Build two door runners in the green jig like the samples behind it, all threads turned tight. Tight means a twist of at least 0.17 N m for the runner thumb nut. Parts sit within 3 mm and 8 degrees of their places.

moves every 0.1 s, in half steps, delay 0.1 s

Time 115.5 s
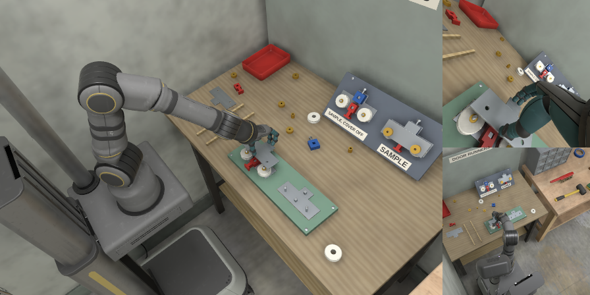C550 R499700411500600499583500556050t512507605i518568606m504571605e422601381

R491502497
R489504496500498500500
R487504495
R488504493501498498500
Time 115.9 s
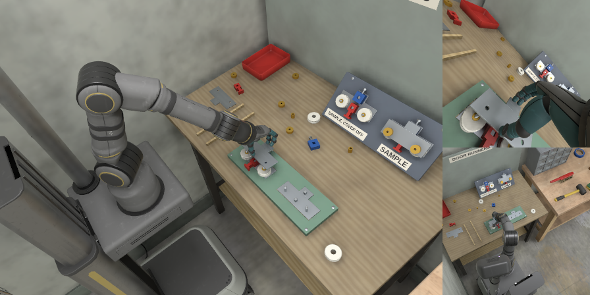C550 R497701410500600499583500556050t512507605i518568606m504571605e421601381

R491506495501498498500
R494508498
R498512499
R500512500
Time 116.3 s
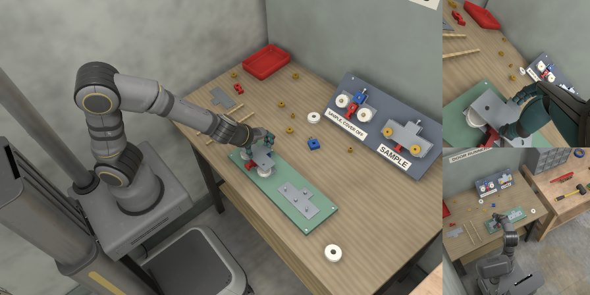C550 R496702410501600500582499557050t512507605i518568606m504571605e420601380

R502512501
R500512500
R500512500
R500512500
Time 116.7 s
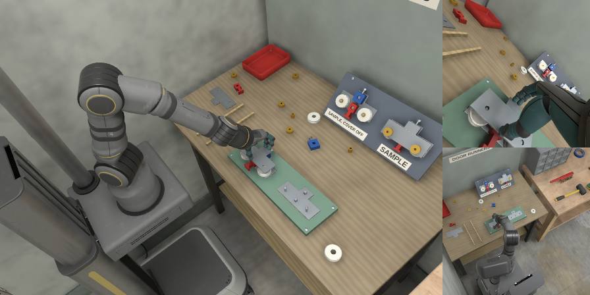C550 R496704410501600500582499557050t512507605i518568606m504571605e422601380

R500512500
R500512500
hold
hold
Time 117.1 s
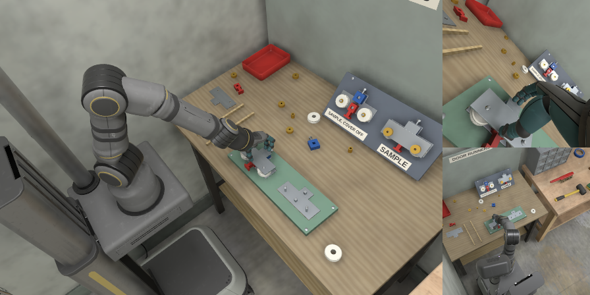C550 R495706410501600500582499557050t512507605i518568606m504571605e424602379

R502498501
hold
hold
hold
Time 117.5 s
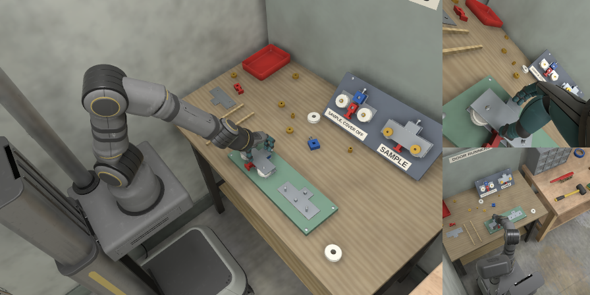C550 R495706410501600499582500557050t511507605i518568606m504571605e424602379

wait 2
Rt503527496i499485498m500490498
Rt502514500i499495500m500498500
R501498498t501497500i500508500m500507500
Rt501490500i500513500m500510500
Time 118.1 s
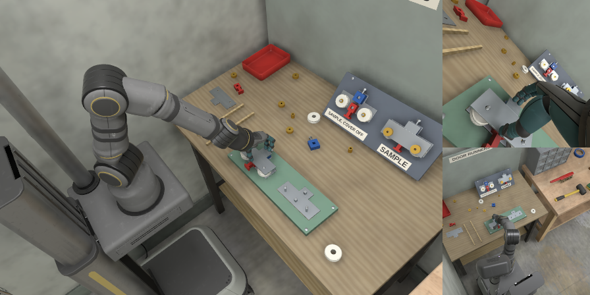C550 R496706410501600500582499557050t512507605i518569606m504572606e424602379

R500496500t501488499i500513499m500510499
R502496501i500507499
R500486500t500497500m500502500
R501474504500498500500
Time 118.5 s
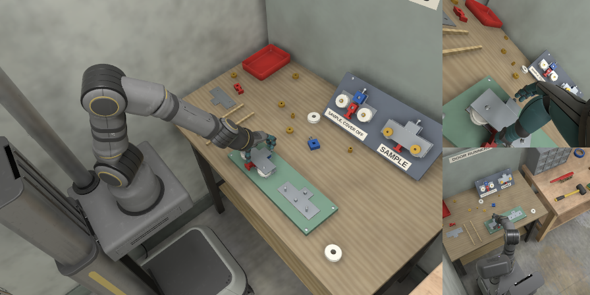C550 R496705410501600500582499557072t513497605i518582605m504582605e424601379

R497460520500492500500t500501500
R493452542499482502500i500499500
R487460578499464502500
R481476612499450502500
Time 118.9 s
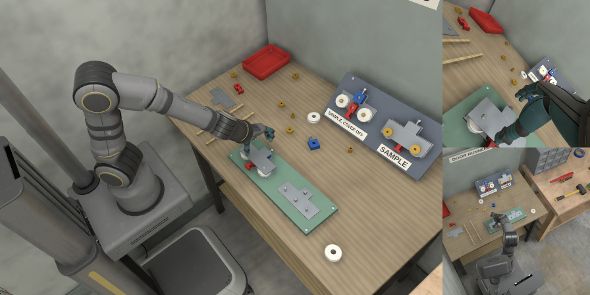C550 R495699414501600500579500562072t513497605i518582605m504582605e420600381

R477490640502436501500
R473498658502430501500
R472498664502426501500
R471500668500426500500
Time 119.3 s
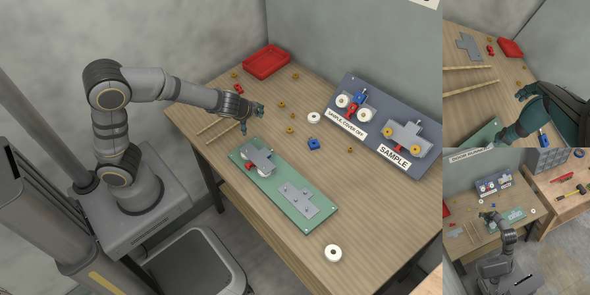C550 R491697436500600500552500585071t513497605i518581605m504582605e424602383

R471500668500424500500
R469500668502424501500
R469500668502424501500
R471500664502426501500
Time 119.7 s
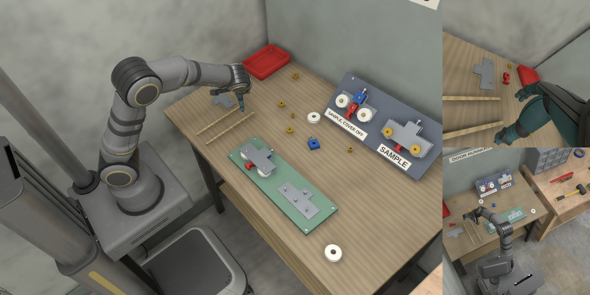C550 R486697464500600500511500599071t513497605i518581605m504582605e437608390

R471506656500432500500
R476516638500440500500
R483538605500454500500
R489556571502468501500
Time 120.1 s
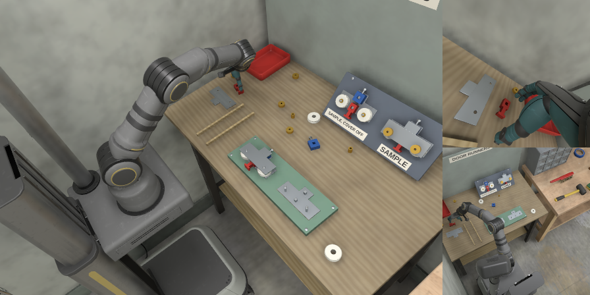C550 R481699489500600499472501596071t513497605i518581605m504582605e448621405

R495558537
R498548516
R501530504
hold
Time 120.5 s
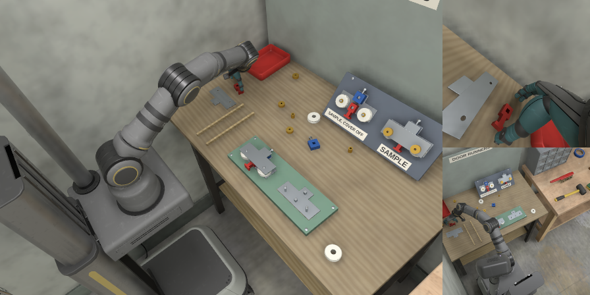C550 R480708496499600499463500593071t513497605i518581605m504582605e452632413

R501504498501500498500
hold
hold
hold
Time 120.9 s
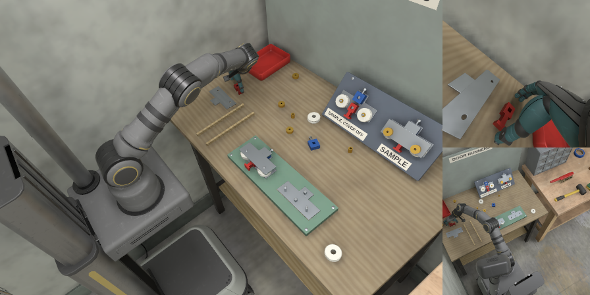C550 R480709496500600500462500593071t513497605i518581605m504582605e452633413

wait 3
R501498498
hold
hold
R501504498t500505500i500494500m500495500
R501510498
R498518499t500504500i500495500m500495500
R498522499t500504500i500494500m500495500
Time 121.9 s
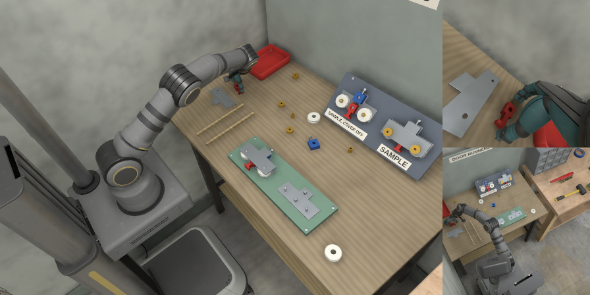C550 R480710496500600500463500593062t513502605i518576605m504578605e452633413

R500522500t500504500i500494500m500495500
R501516498t500504500i500495500m500495500
R503510499t500504500i500495500m500495500
Rt500504500i500495500m500495500
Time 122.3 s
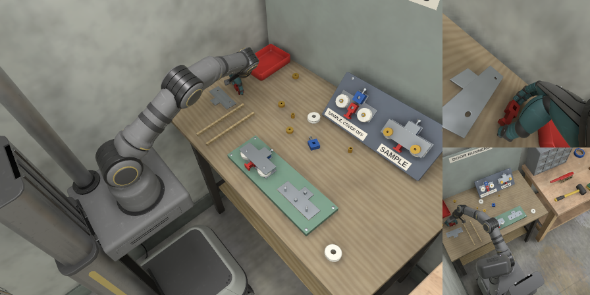C550 R480713496500600500462500593052t513506605i518570605m504572605e453635413

Rt500504500i500495500m500495500
Rt500504500i500495500m500495500
Rt500499500i500501500m500495500
Rt500500499i500499500m499500500
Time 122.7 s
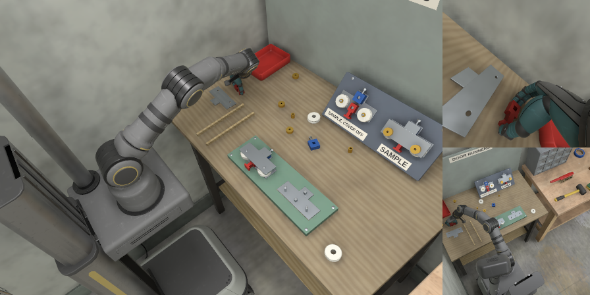C550 R480714496500600500462500593045t513508605i518565605m504566606e453635414

Rt500509499i500495499m500498499
Rt501518498i500490498m500496498
Rt501522497i500487497m500493498
Ri500487498
